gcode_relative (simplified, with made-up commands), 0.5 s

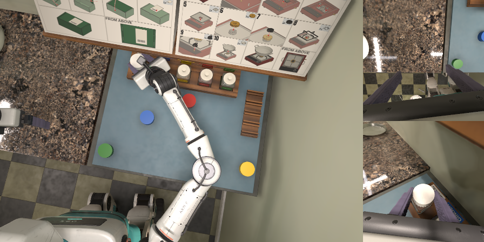R 719 -154 131, 55 47 -69, 65 -76 0, 57. L 440 175 279, 0 0 -100, 0 -100 0, 128. Base. Camera 332 -328 1158, 15 0 -99, 2 -100 1

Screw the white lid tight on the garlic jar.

T1 G91 G1 X-1.0 Y0.1 Z-2.4 A-0.4 B-0.1 C-21.4 S47.3
